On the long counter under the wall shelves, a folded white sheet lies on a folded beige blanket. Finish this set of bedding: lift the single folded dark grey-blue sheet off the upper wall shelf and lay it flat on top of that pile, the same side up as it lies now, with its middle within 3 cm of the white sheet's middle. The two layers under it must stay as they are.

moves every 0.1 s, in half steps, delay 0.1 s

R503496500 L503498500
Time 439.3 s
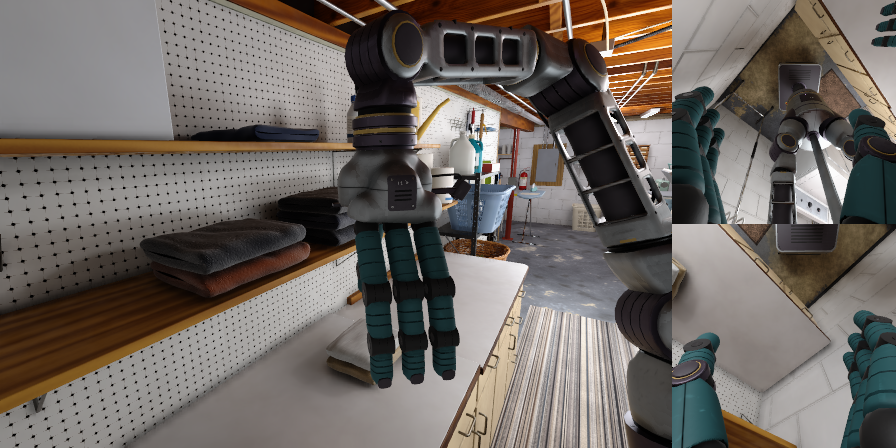C512 R516552358500600500514500401202t500381732i537616735m500616735r463616735e611463415 L567490264500600500485500599202t500620732i537383734m500383734r463383734e667451279

R503494502499502502500t500506500i500494500m500494500r500494500
R501492506498504503500t500511500i500489500m500489500r500489500
R500486514495508506500t500511500i500489500m500489500r500489500 L506496499
R499480522493512513500t500509499i500489499m500489499r500489499
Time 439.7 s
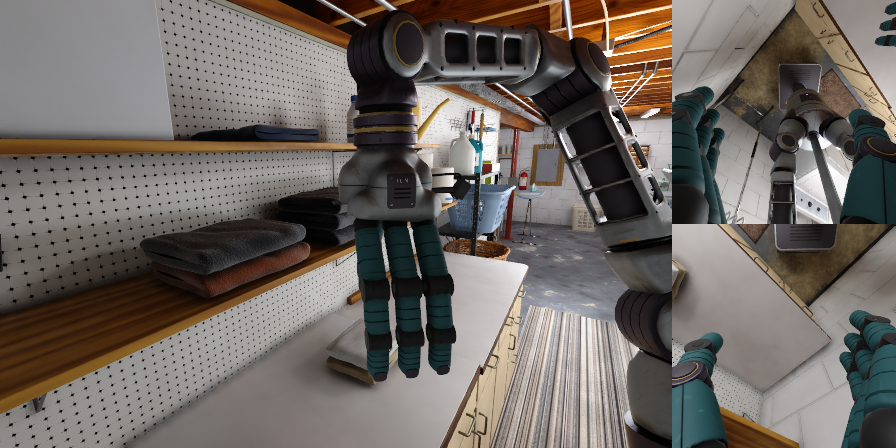C512 R516551359499600499512499401191t500389733i537608735m500608735r463608735e612463415 L567490264501600500485500599202t500620732i537383734m500383734r463383734e667451279

R498472533490516517500t500507499i500489499m500489499r500489499
R495466541488520521500t500506500i500489500m500489500r500489500
R493460547486524522500t500506500i500488500m500488500r500488500
R492460549485526524500t500507500i500487500m500487500r500487500
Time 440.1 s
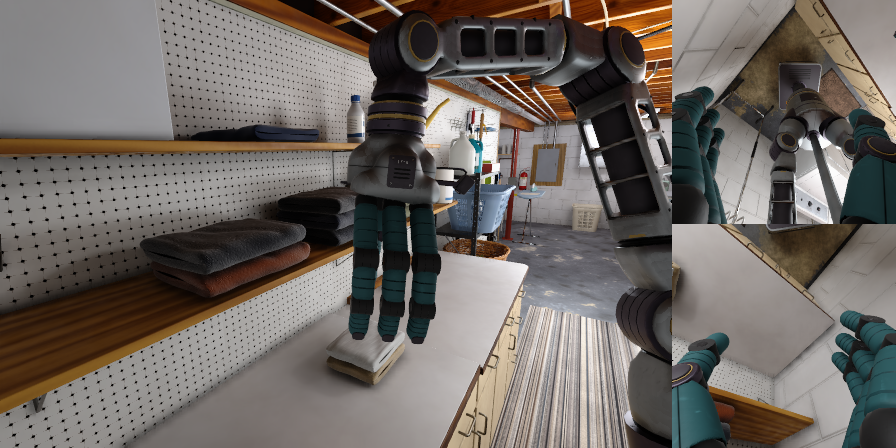C512 R514546365486599493500493400169t500397732i537595734m500595734r463595734e626459414 L567490264501600500485500599202t500620732i537383734m500383734r463383734e667451279

R492460549484526526500t500508500i500488500m500488500r500488500
R491460550486526527500t500509499i500488500m500488500r500488500
R492460549487528525500t500509499i500487500m500487500r500487500 L504498498
R493460547487528525500t500510500i500488500m500488500r500488500
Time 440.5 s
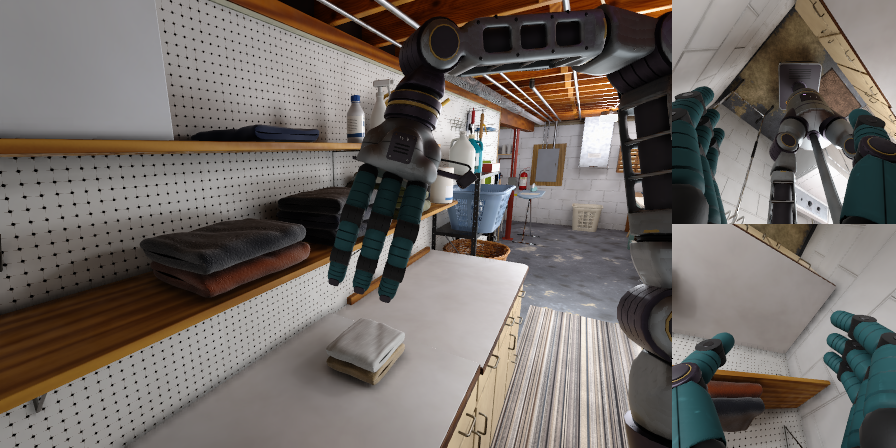C512 R511539375467594487484481403145t500406732i537580734m500580734r463580734e646455409 L567490264501600500485500599202t500620732i537383734m500383734r463383734e666451279

R492460546485526524500t500511500i500488500m500488500r500488500
R492462546487526525500t500511500i500488500m500488500r500488500
R492462546487526525500t500512500i500488500m500488500r500488500
R492462546486526527500t500512500i500488500m500488500r500488500
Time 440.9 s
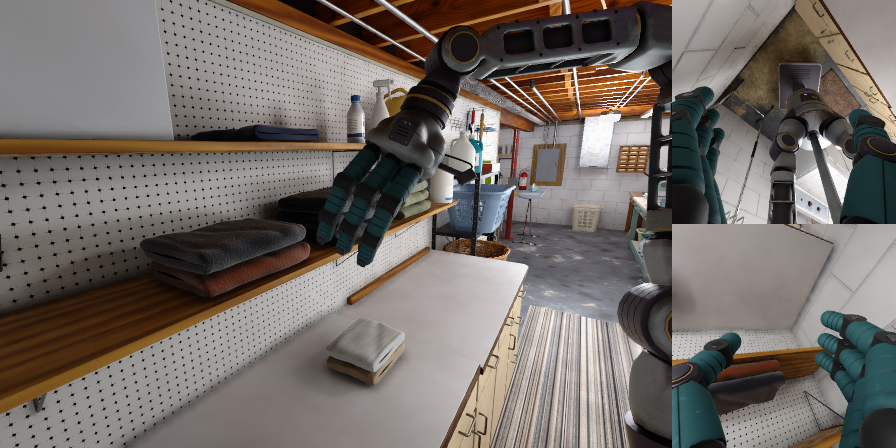C512 R508531385449585486470467410119t500418732i537565734m500565734r463565734e661455403 L567490264501600500485500599202t500620732i537383734m500383734r463383734e666451278

R493462547487526525500t500512500i500495500m500495500r500495500
R493462547487528525500t500511500i500495500m500495500r500495500
R492462546487528525500t500512500i500497500m500497500r500497500
R491462543485526524500t500512500e541506473
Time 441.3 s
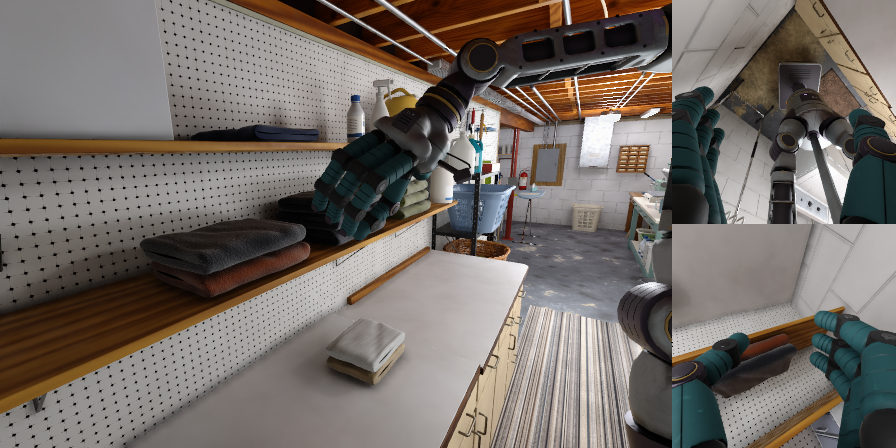C512 R505523395432573489461452421098t500431732i537557734m500557734r463557734e673456398 L567490264501600500485500599202t500620732i537383734m500383734r463383734e666451278

R491464543487526525500t500501500i500499500m500499500r500499500
R490464545487526525500t500504500i500496500m500496500r500496500
R491464543487526525500t500503500i500499500m500499500r500499500
R490462542487526525500t500505500
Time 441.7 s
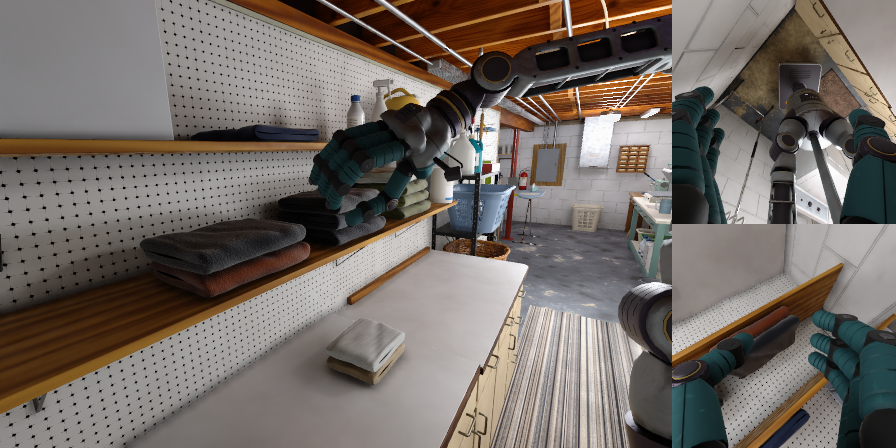C512 R502516405419559496458437435088t500437732i537554735m500554735r463554735e681458394 L567490264501600500485500599202t500620732i537383734m500383734r463383734e666451278

R490464542487528525500t500505500
R490464542484528526500t500505500i500498500m500498500r500498500
R490464542484528526500t500511498i500494499m500494499r500494499
R489462543487526525500t500501500i500501500m500501500r500501500
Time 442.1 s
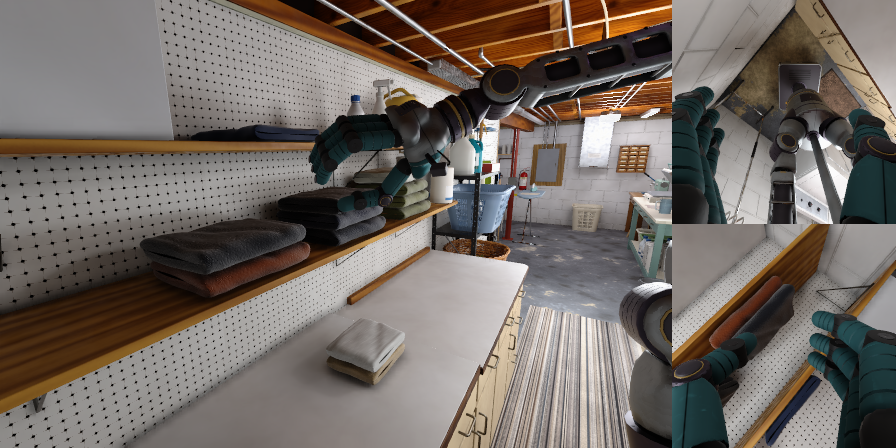C512 R499509414410544507459423451082t500443732i537553735m500553735r463553735e685458389 L567490264500600500485500599202t500620732i537383734m500383734r463383734e666451279

R488464541487526525500i500502500m500502500r500502500
R488464541487528525500
R488466541487528525500
R485462541487526525500
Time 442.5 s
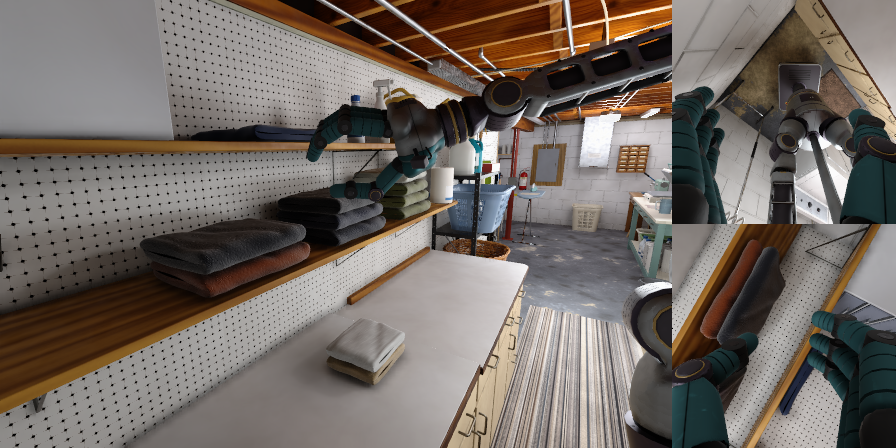C512 R497501424407529521465412467081t500444732i537553734m500553734r463553734e684457381 L567490264500600500485500599202t500620732i537383734m500383734r463383734e667451279

R485464541485526524500
R487464542485528524500
R485464541486528527500
R485464538486526527500e449490461
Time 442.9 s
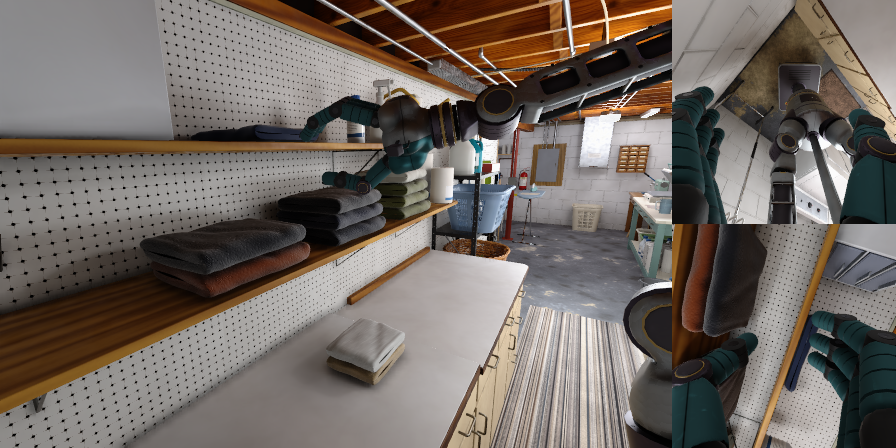C512 R494494434408516537476405482082t500444732i537554734m500554734r463554734e677455371 L567490264500600500485500599202t500620732i537383734m500383734r463383734e667451279

R484464540487526525500e446490466
R485464541486526522500e441492462
R486468537488522521500e444494465
R489472529490518517500e451496472
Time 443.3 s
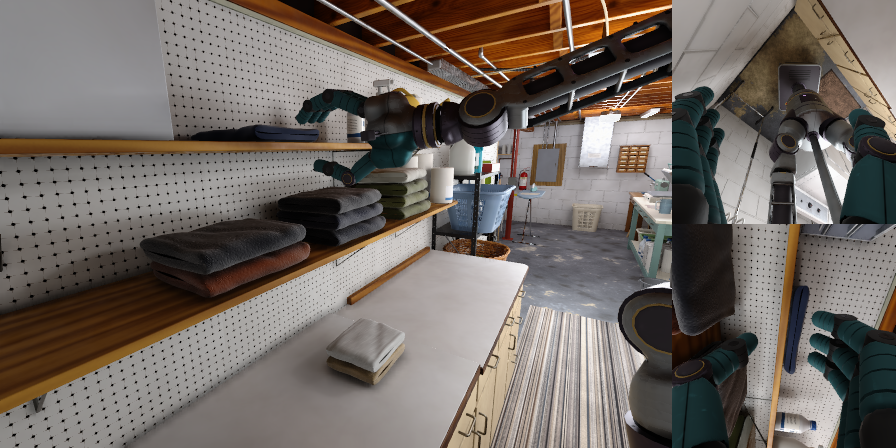C512 R490486443415505552491401495082t500444732i537554734m500554734r463554734e667454362 L567490264500600500485500599202t500620732i537383734m500383734r463383734e667451279

R493480520492514514500e463498483
R498484513496508509500e474498491
R501490506499504504500e485500497
R502494501e493498503
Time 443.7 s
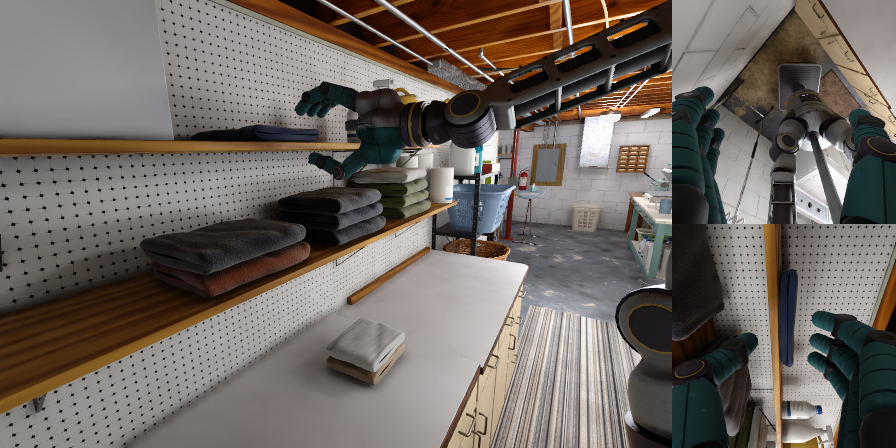C512 R489483447420500559500400500082t500444732i537554734m500554734r463554734e659453357 L567490264500600500485500599202t500620732i537383734m500383734r463383734e667451279

Re497500505
hold
hold
hold
hold
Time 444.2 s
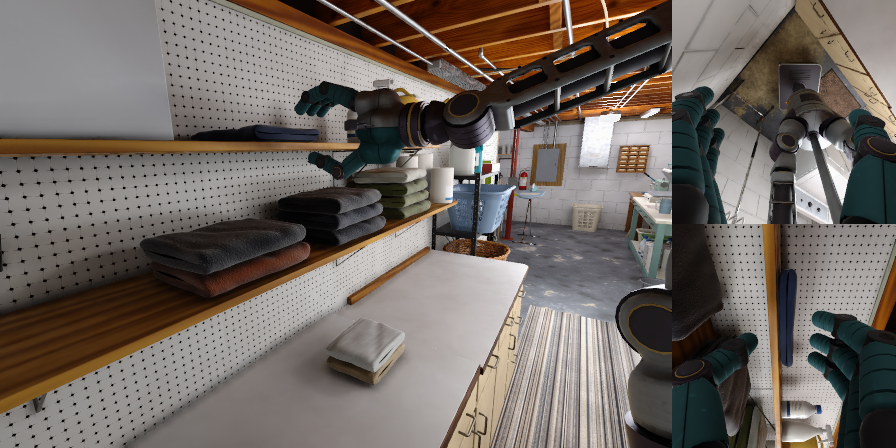C512 R489483447420500560500400500082t500444732i537554734m500554734r463554734e658453357 L567490264500600500485500599202t500620732i537383734m500383734r463383734e667451279

R506494499
R507492500
hold
hold
hold
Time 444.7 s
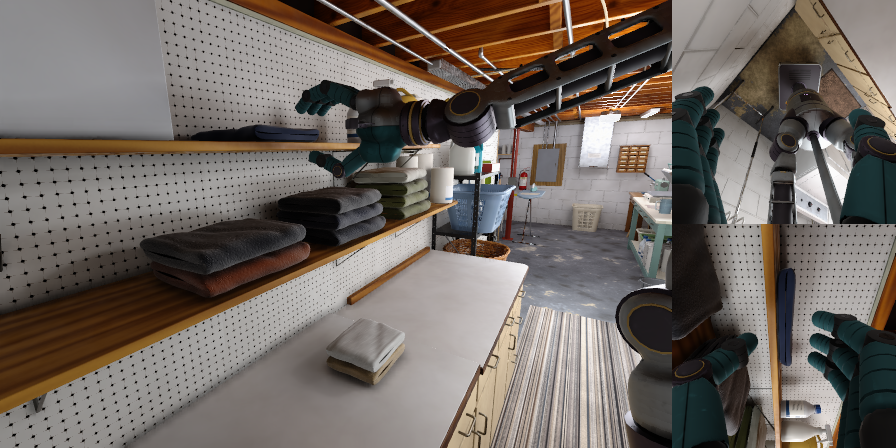C512 R489482447420500560500400500082t500444732i537554734m500554734r463554734e659454357 L567490264500600500485500599202t500620732i537383734m500383734r463383734e667451279

R492500511t500498500i500502500m500502500r500502500
R477502525
R459506544
R446508555
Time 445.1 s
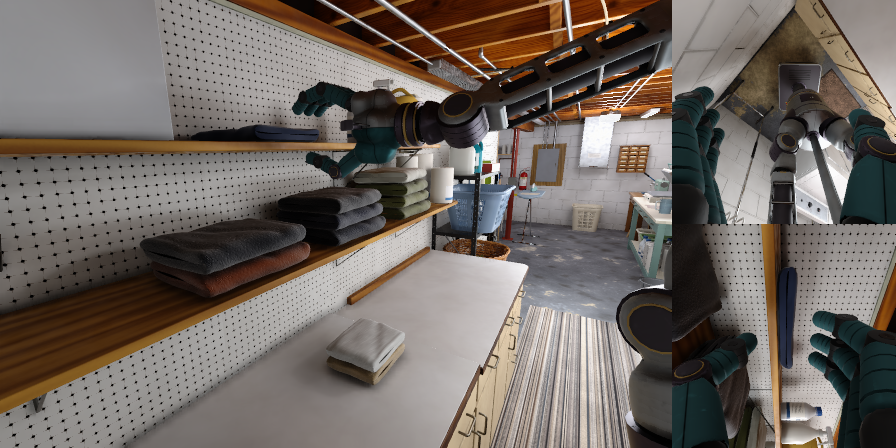C512 R486483450420500560499400500084t500442732i537555734m500555734r463555734e656453359 L567490264500600500485500599202t500620732i537383734m500383734r463383734e667451279

R441508558
R440504556500498503500
R442500550
R443500545
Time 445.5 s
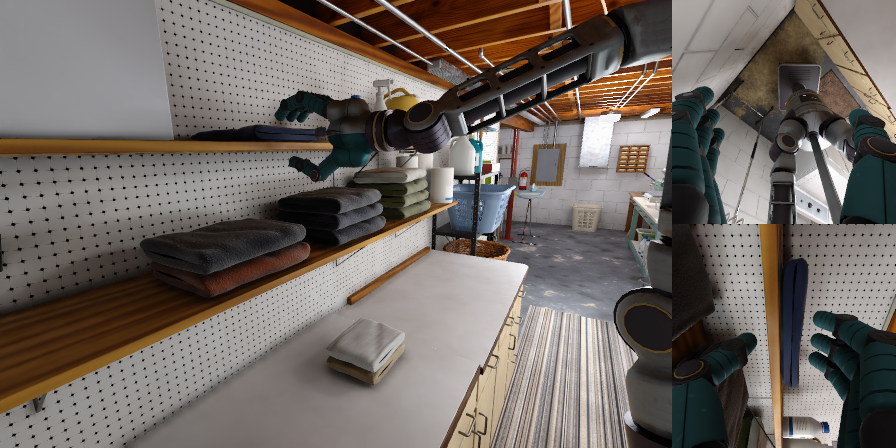C512 R473485462420501560499400500085t500442732i537555734m500555734r463555734e645451375 L567490264500600500485500599202t500620732i537383734m500383734r463383734e667451279

R445500539
R450502535e457512587
R467506526
R483508513500498503500
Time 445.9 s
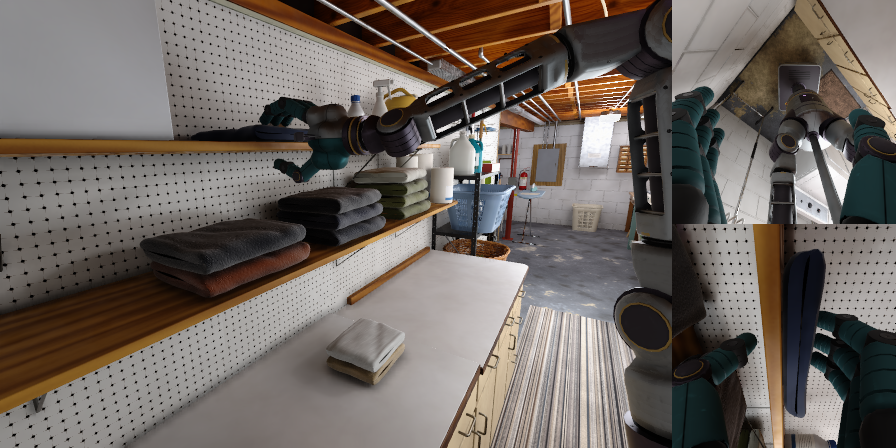C512 R461487471420501560499400500085t500442732i537555734m500555734r463555734e635453391 L567490264500600500485500599202t500620732i537383734m500383734r463383734e667451279

R498514499
R506518492
R516516484
R528510478
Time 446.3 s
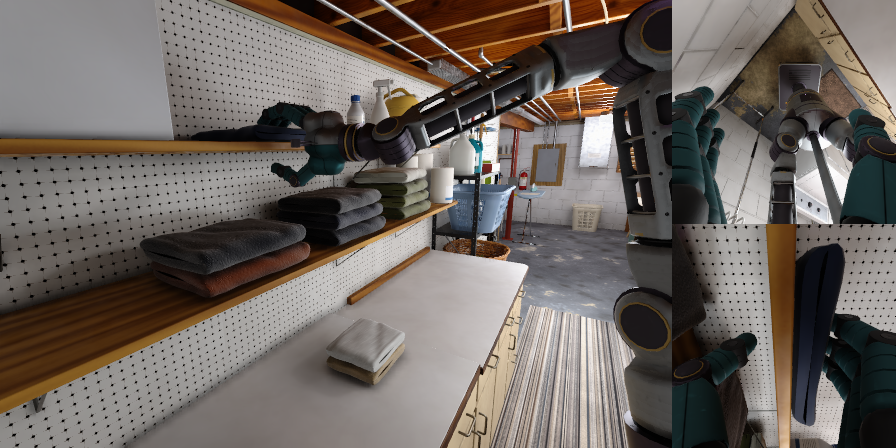C512 R460489472420499560500400499089t500442732i537559735m500560735r463560735e633454399 L567490264500600500485500599202t500620732i537383734m500383734r463383734e667451279

R537506472i500494500m500494500r500494500
R541504468i500493499m500492499r500492499
R539504469i500491499m500491499r500491499
R537504472i500491499m500490499r500490499
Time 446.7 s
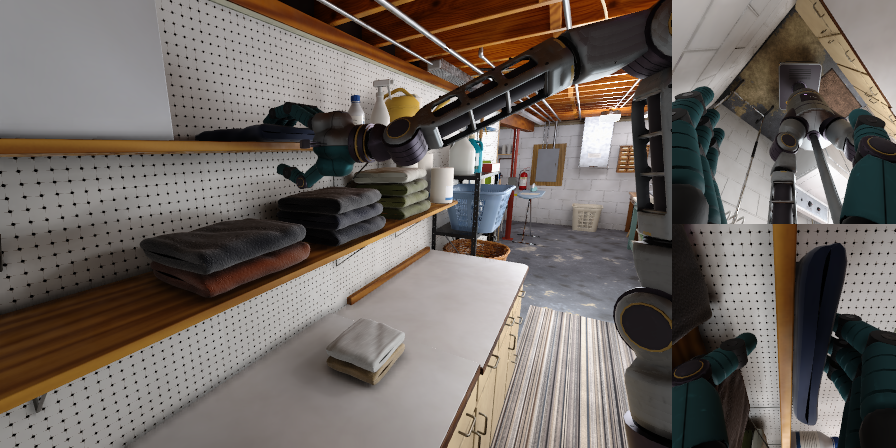C512 R466490468419499559501400500091t500442732i537561735m500561735r463561735e636452391 L567490264501600500485500599202t500620732i537383734m500383734r463383734e667451279

R526490481i500490499m500490499r500489499
R515476489t500503500i500497499m500497499r500497499
R517474487t500505500i500501499m500501499r500501499
R526478481t500508500r500505500
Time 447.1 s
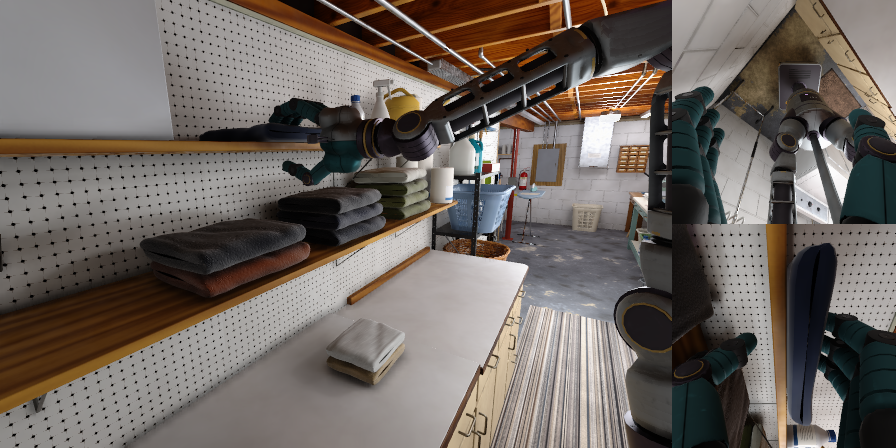C512 R470487465420500559500400500084t500443732i537555734m500555734r463555734e640452383 L567490264501600500485500599202t500620732i537383734m500383734r463383734e667451279

R535480476500500500500t500511500i500504500m500504500
R536478474t500503499i500496500m500496500r500496500
R531480478t500501500i500498500m500498500r500498500
R524484483t500503500i500492500m500492500r500492500
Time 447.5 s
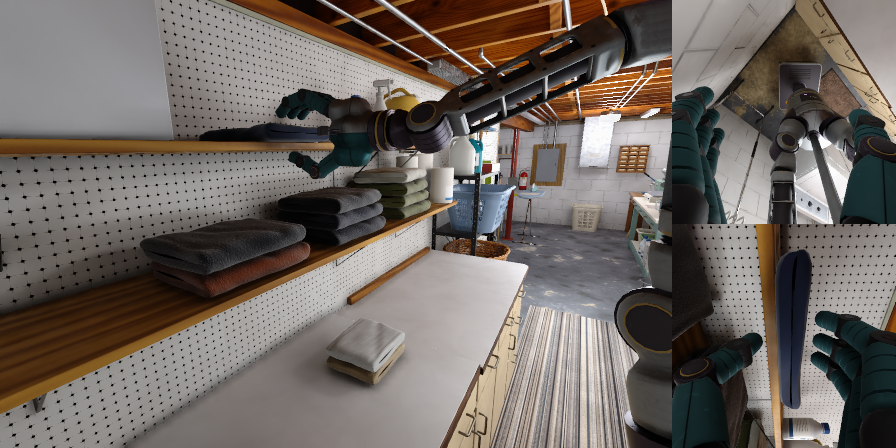C512 R476484460419500559500400500078t500451732i537557734m500557734r463558734e646451375 L567490264501600500485500599202t500620732i537383734m500383734r463383734e666451279

R515490493t500504500i500489500m500489500r500489500
R507494497i500488500m500488500r500488500
Rt500503500i500499500m500499500r500499500
Rt500511498i500498499m500498499r500498499
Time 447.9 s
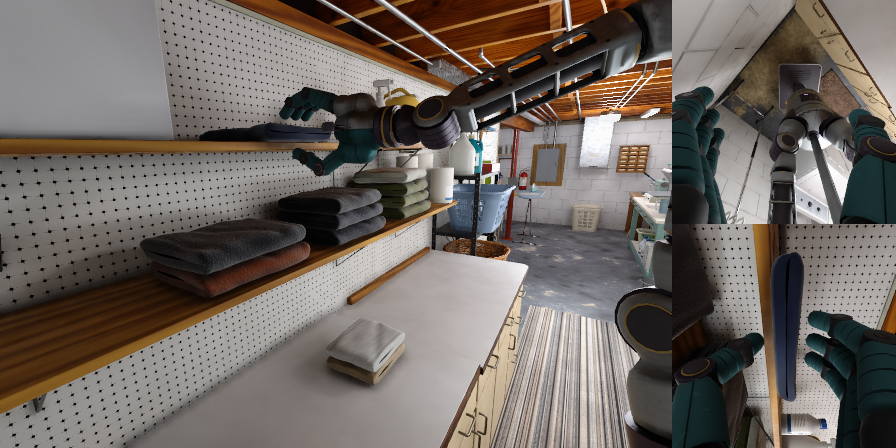C512 R478482459419500559500400500065t500453732i537546734m500546734r463547735e648451371 L567490264500600500485500599202t500620732i537383734m500383734r463383734e667451279

Rt500504500i500496500m500496500r500496500
Rt500504500i500496500m500496500r500495500
Rt500503501i500496501m500496501
Ri500496500m500496500r500496500
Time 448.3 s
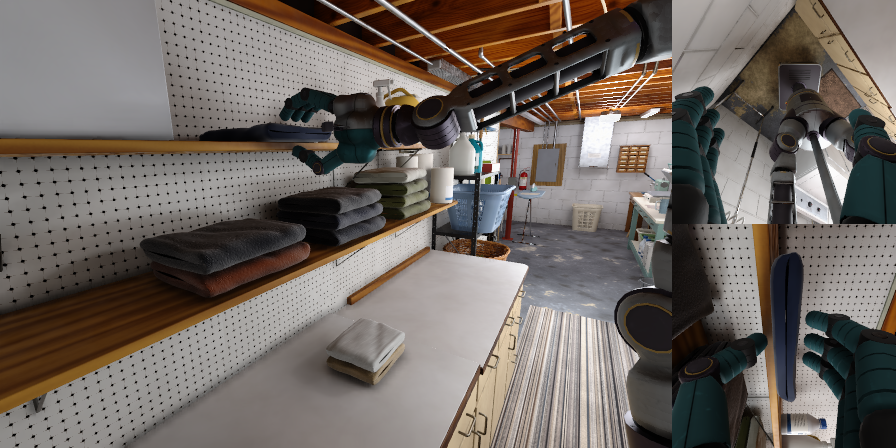C512 R478482459420500559500400500057t500459731i537544734m500544734r463544734e648451371 L567490264500600500485500599202t500620732i537383734m500383734r463383734e667451279

Rt500504500i500496500m500496500r500495500
Rt500505500i500495500m500495500
Rt500505500i500496500m500495500r500496500
Ri500496500m500495500r500496500
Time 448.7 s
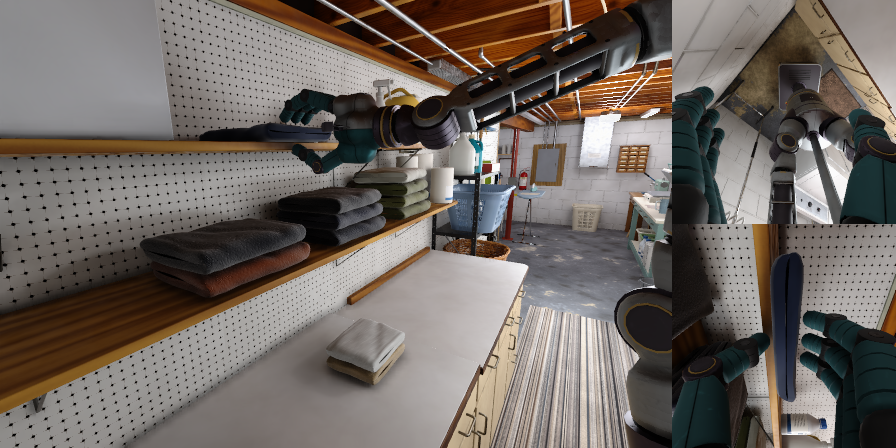C512 R477482459420500559500400500047t500464732i537539734m500540734r463539734e648451371 L567490264500600500485500599202t500620732i537383734m500383734r463383734e667451279

Rt500504500i500496500m500495500r500496500
Rt500504500i500496500m500495500r500496500
Rt500504500i500496500m500496500r500496500
Rt500504500i500496500m500495500r500496500
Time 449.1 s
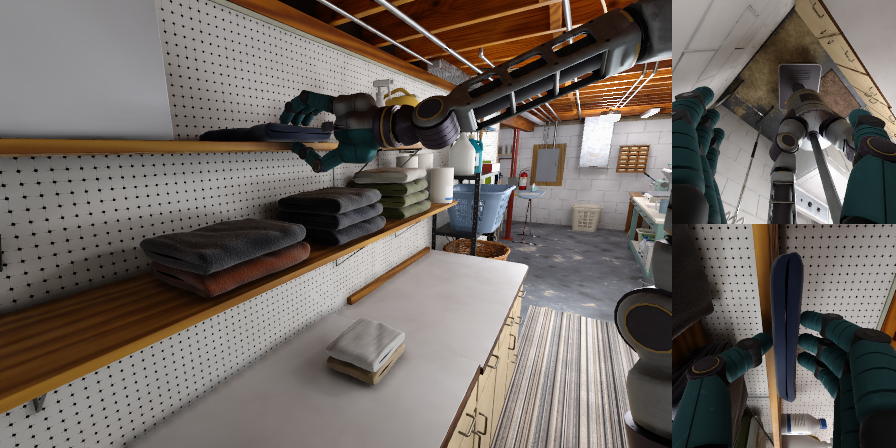C512 R478482459420500559500400500037t500468732i537535734m500534734r463535734e648451371 L567490264500600500485500599202t500620732i537383734m500383734r463383734e667451279

Rt500499500i500496500m500501500r500496500
Rt500501500i500501500m500499500r500501500
Rt500508497i500497499m500496499r500497499
Rt500516495i500494498m500492498r500494498
Rt500520493i500490497m500490497r500490497
Rm500489497
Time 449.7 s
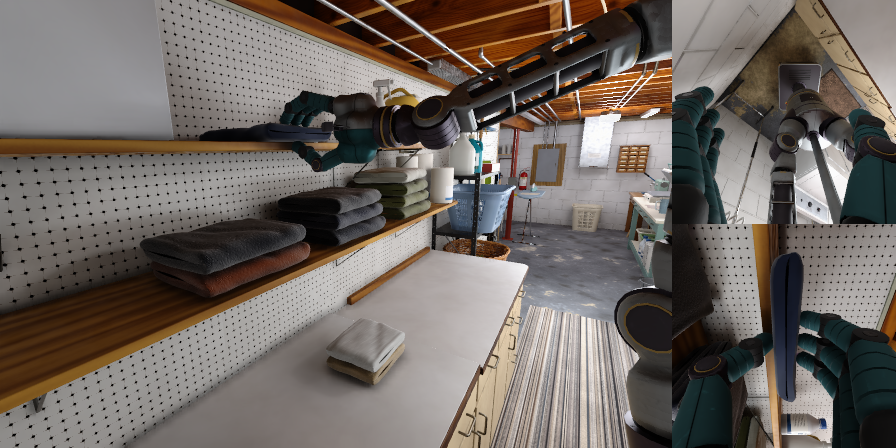C512 R477482459420500559500400500033t500471731i537533734m500533735r463533734e648451371 L567490264500600500485500599202t500620732i537383734m500383734r463383734e667451279

Ri500490497r500489497
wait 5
R505498496
hold
hold
hold
R504496498
Re502500514
Re506498529
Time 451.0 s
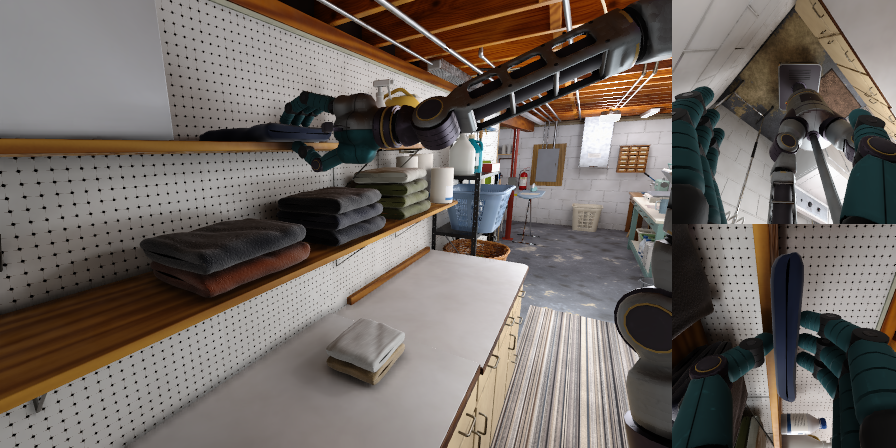C512 R478482459420500559500400500033t500472731i537533734m500533735r463533734e648451371 L567490264500600500485500599202t500620732i537383734m500383734r463383734e667451279

Re509498536
R504496498500500500500e508500537
Re506502539
Re506502539
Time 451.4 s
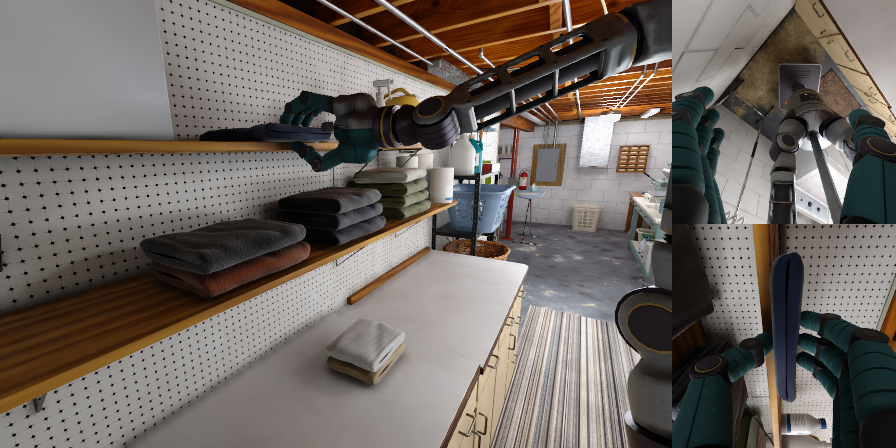C512 R478482459420500560500400500033t500472731i537533734m500533735r463533734e650451377 L567490264501600500485500599202t500620732i537383734m500383734r463383734e667451279

Re505500538
Re505502538
Re505502538
Re503504537
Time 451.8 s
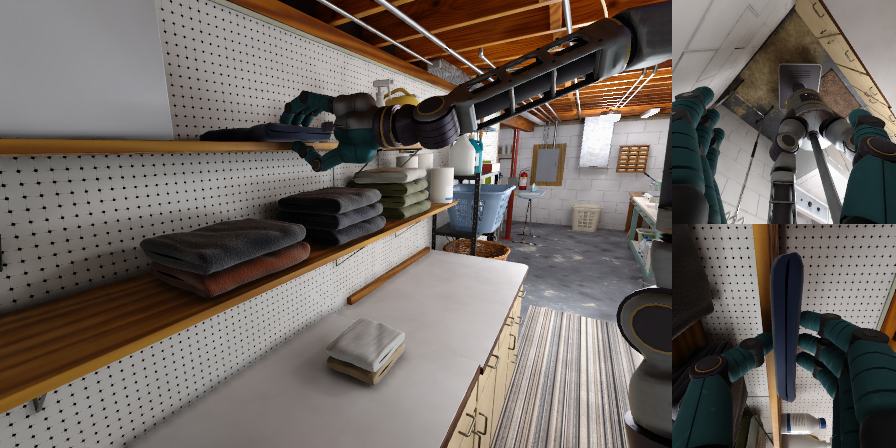C512 R478482459420500560500400500033t500472731i537533734m500533735r463533734e652451384 L567490264501600500485500599202t500620732i537383734m500383734r463383734e667451279

R504496498e502504536
Re503504534
Re501504533
Re499504532
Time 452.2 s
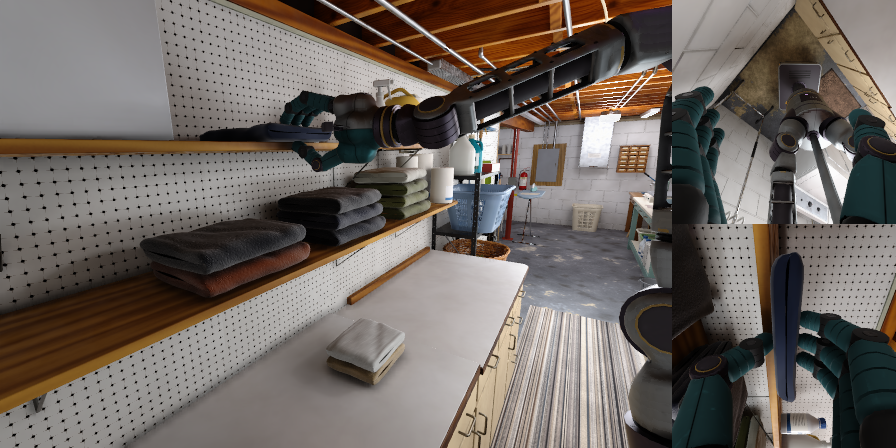C512 R478482459420500560500400500033t500472731i537533734m500533735r463533734e653452390 L567490264501600500485500599202t500620732i537383734m500383734r463383734e667451279

R502496497e501504530
R506492495e503502517
R511486491
R522472484
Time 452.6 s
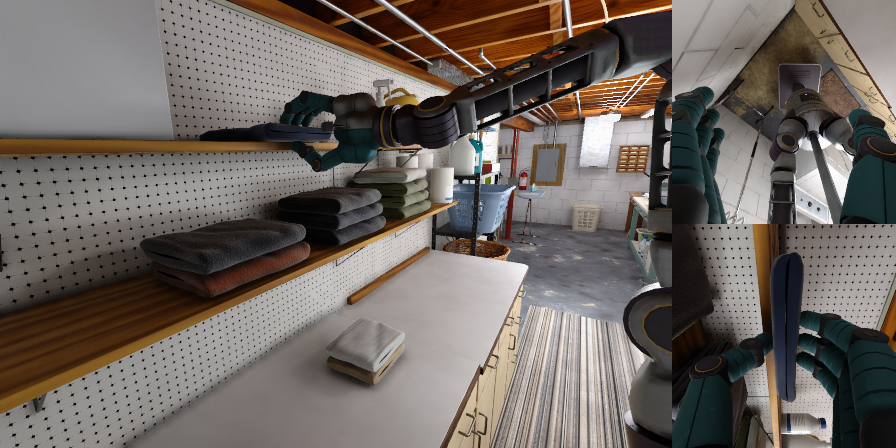C512 R478482459420500560500400500033t500472731i537533734m500533735r463533734e654453395 L567490264501600500485500599202t500620732i537383734m500383734r463383734e667451279

R533456474
R548440463501500498500
R561432455500500497500
R572426451
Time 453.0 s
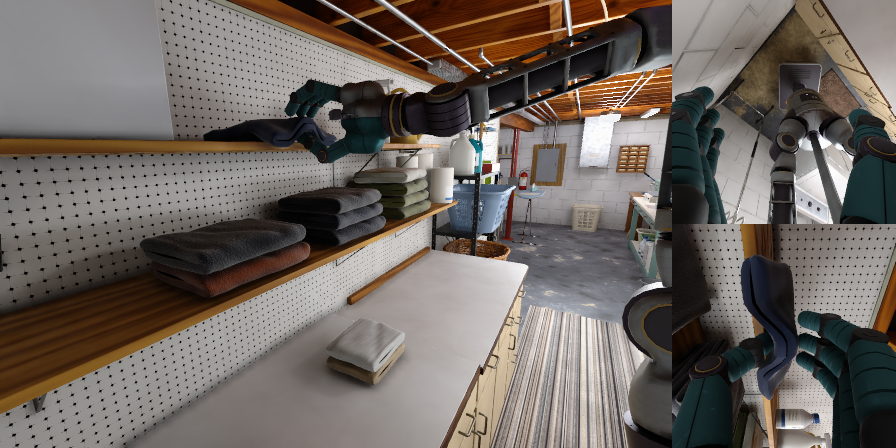C512 R483476455419500559500400500033t500472731i537533734m500533735r463533734e661452388 L567490265501600500485501599202t500620732i537383734m500383734r463383734e667451279

R577424447497502498500e571512408
R577422444498502496500e571518425
R576422442498502496500e572522448
R577424444498502496500
